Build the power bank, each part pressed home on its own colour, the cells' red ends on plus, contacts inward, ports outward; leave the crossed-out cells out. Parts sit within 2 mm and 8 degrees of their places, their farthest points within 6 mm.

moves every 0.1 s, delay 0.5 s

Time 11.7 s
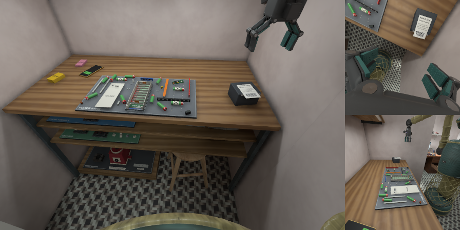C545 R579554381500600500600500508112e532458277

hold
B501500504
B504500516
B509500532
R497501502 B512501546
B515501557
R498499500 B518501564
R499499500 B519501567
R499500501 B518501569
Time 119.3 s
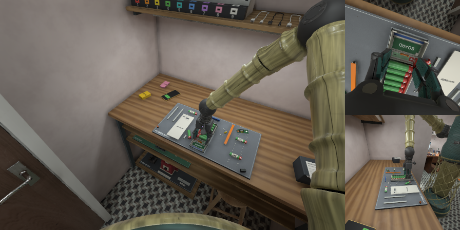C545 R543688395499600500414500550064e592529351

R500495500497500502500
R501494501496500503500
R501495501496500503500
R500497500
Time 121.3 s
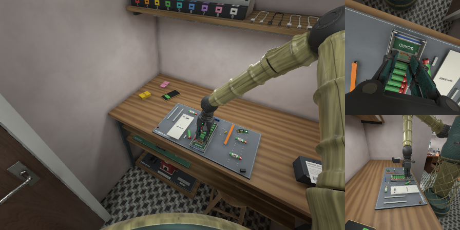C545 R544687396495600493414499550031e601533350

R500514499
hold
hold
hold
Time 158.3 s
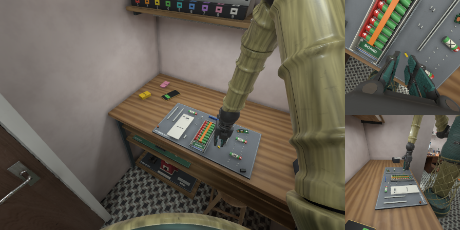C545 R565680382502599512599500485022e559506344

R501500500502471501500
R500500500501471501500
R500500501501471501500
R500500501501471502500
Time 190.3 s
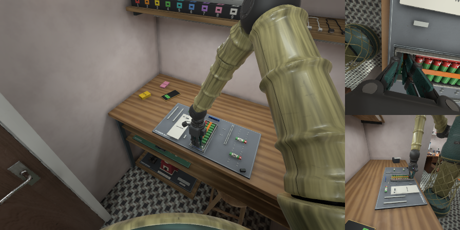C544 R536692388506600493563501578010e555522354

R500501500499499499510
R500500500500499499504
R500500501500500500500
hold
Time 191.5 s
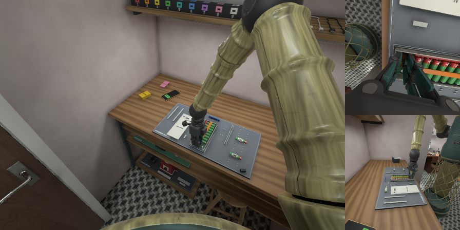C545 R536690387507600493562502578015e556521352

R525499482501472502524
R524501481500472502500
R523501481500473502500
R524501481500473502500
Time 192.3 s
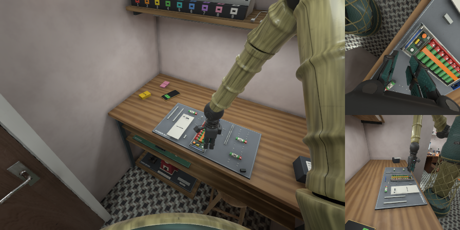C545 R551679377504600499508501600039e572508345

R524500481498473502500
R524501481498472502500
R524501481498472502500
R524501481498473502500
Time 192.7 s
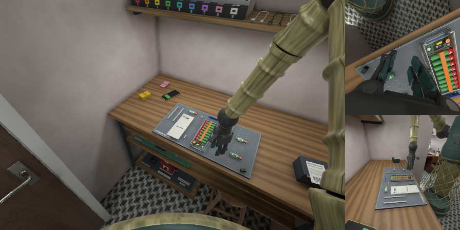C545 R562680368500600500466500594039e587507341

R524501481498473501500
R524501480498472501500
R523500481497473501500e539511478
R523503482497474501500e534511480
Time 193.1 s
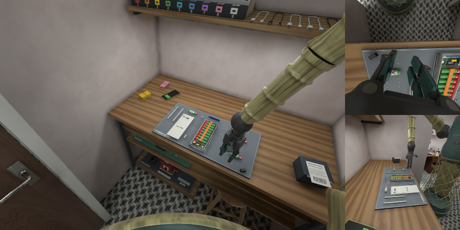C545 R573680360497600497430500571039e608510335

R521507484497476501500e523510487
R514511488498483500500e511510496
R506512494499491499500e503509504
R501509498e499507506
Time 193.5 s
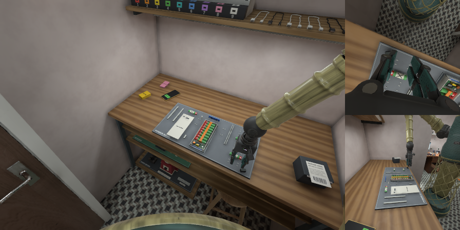C545 R584680352497600493407499536039e626514326

R500505500e498503505
Re498500502
hold
hold
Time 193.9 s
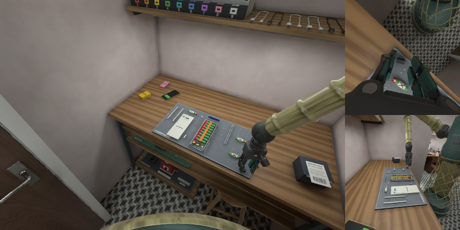C545 R591684346498599490400499507039e637518320

hold
hold
R499504500
R499509499
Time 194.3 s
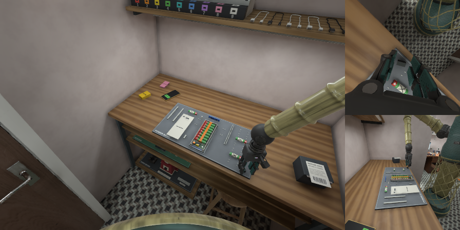C545 R592686346499599489400500505039e637520322

R499511500
R499510500
R499507499
R499504499
hold
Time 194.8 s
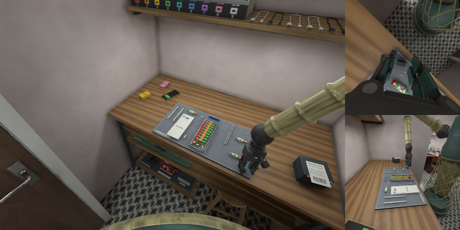C545 R592686346499599489400500505039e637521322

hold
R500500500501500500475
hold
R500499500500500500500
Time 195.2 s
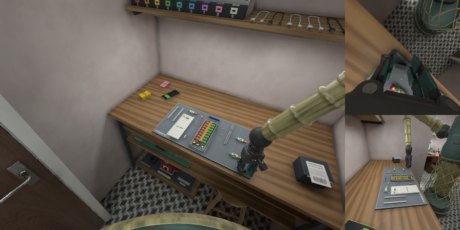C545 R592691345499599489400500505039e635524326

hold
hold
hold
R499500499
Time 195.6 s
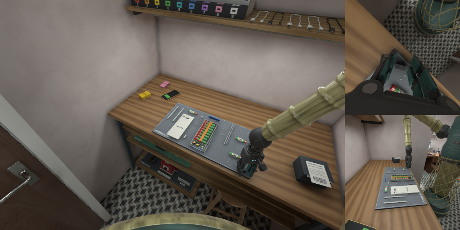C545 R592691346499599490400500505038e634524326

hold
hold
hold
R499494500
R499486500
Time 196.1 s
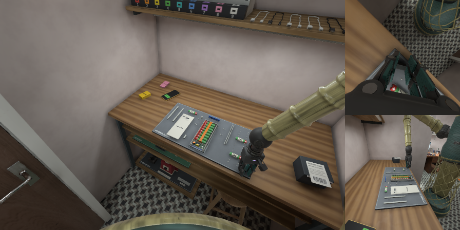C545 R592691346499599490400499505025e635524326

R498475501e508485483
R494469504500501500500
R485474511500504500500
R474484519499506500500
R465493527499509500500
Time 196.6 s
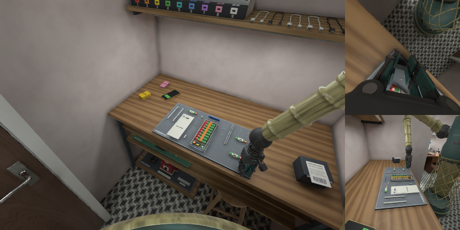C545 R592690345499599490400499505025e635523325

R460498531500510500500
R459500531500510500500e473507526
R458500531501511501500e474508524
R458499531501511501500
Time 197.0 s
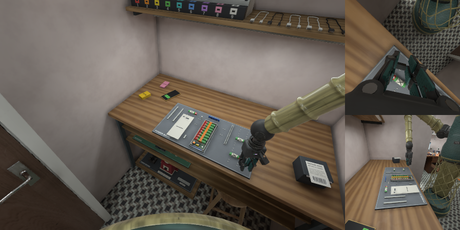C545 R588679348498600490400499508025e635516320

R458499532500511501500
R458500532500510500500
R459500531501510500500
R462501530501510501500
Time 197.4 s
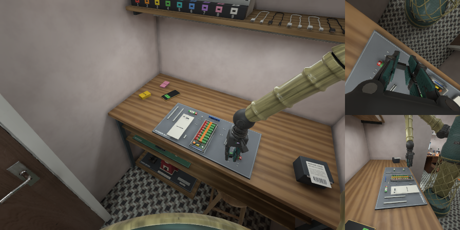C545 R572678360498599489402500522025e624517330

R466503526501509501500
R476510518501506500500
R486517510500504500500
R494519505
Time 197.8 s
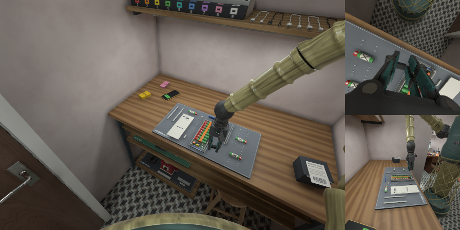C545 R553678374496599489407500538025e610520340

R499517502
R501511499
R501505499e502504501
Re503502500
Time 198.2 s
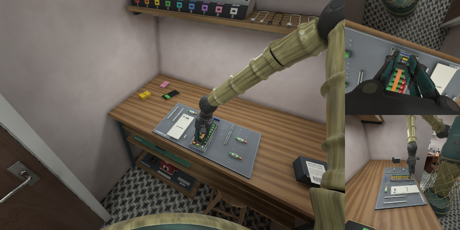C545 R538680385495599490413500549025e598524348

hold
hold
hold
hold
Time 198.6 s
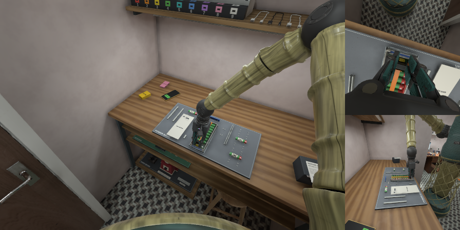C545 R537687386494599490414500551025e595530351

R500501500
R500503500
R500504500
R499504500
R499504500
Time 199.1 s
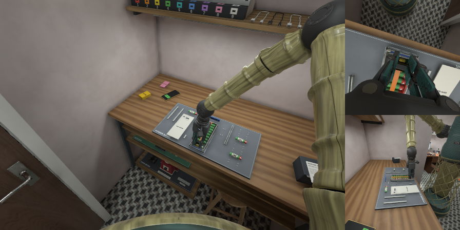C545 R537687386494599490414500551025e596530351

R500505500
R500508499
R500510499
hold
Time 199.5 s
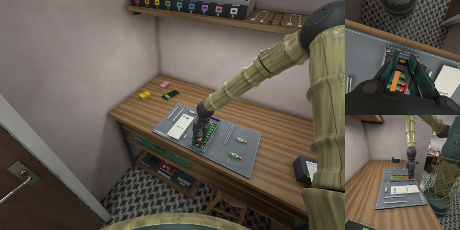C545 R537689386494599490414500551025e595531351

hold
hold
R500507500
R500505500
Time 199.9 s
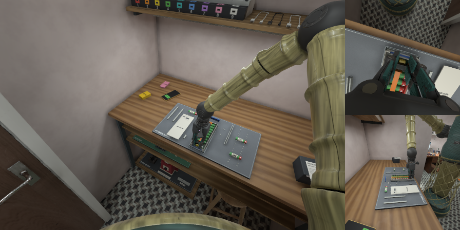C545 R537689387494599491414500551025e594532352

R500502500
R500500500500500501510
R500500500500500500505
hold
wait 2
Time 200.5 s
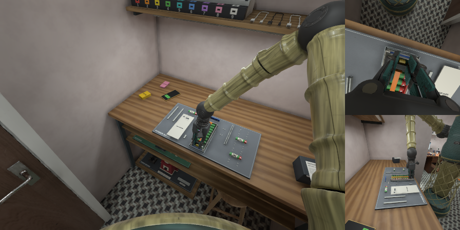C545 R537689387494599491414500551025e594531352

hold
R499499500
R499493500
R500487501
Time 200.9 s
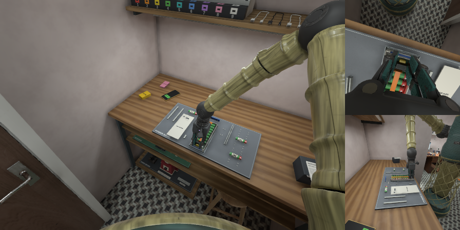C545 R537689386494599491414500551030e594531352

R503479504500504500500
R506475510500509500500
R512482520501516500500
R518493529501523499500
R521499534501527498500
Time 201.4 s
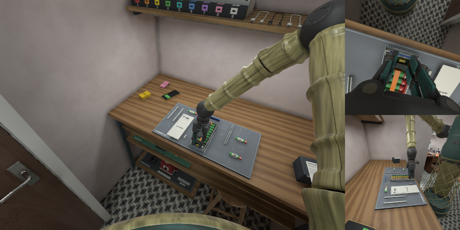C545 R537687386494599491414500551030e595530351

R521502535501528498488
R520502534501528498500e498507504
R521501534501528498500e496506504
R522501534501528498500e492505505
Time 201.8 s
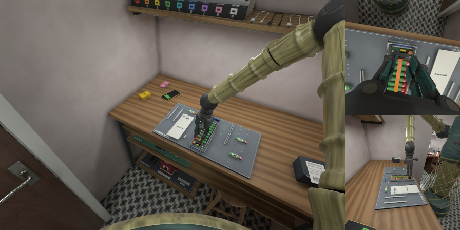C545 R541679393493599493425499566030e598525348

R521502534501528498500e490506506
R521502534501527497500e489508507
R521501534501527497500
R521501534501528498500
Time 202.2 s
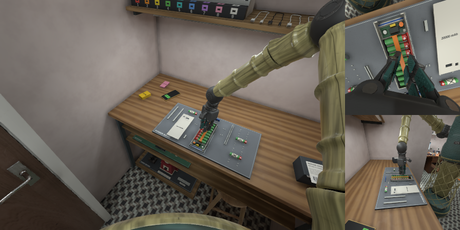C545 R551680409493600497460500592018e598527349

R520502533500528498500
R519503532500525498500
R517507527500522498500
R511510518500515499500
